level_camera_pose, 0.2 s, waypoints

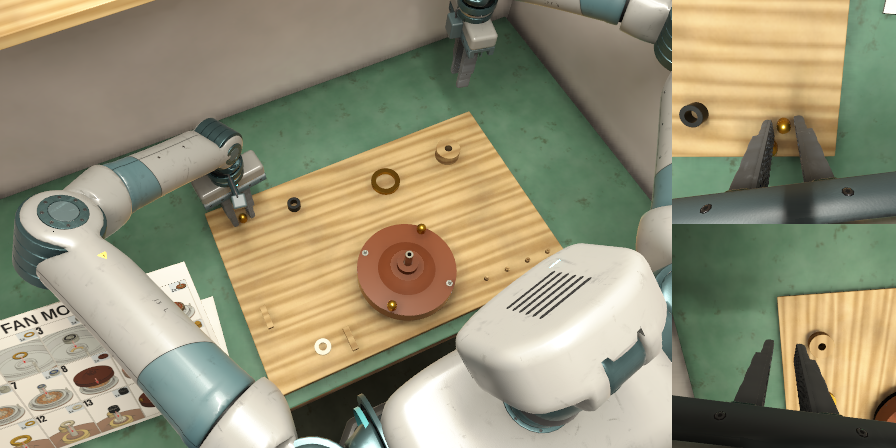R 227 951 823, 0 100 0, 20 0 -98, 27. L -225 1096 582, 0 100 0, -85 0 -53, 27. Base. Camera 1128, -2 89 45, 100 3 0
R557738456500600500520500402027 L444774395500600500415500447027 B500500500

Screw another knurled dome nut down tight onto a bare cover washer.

L444774395500600500415500447000
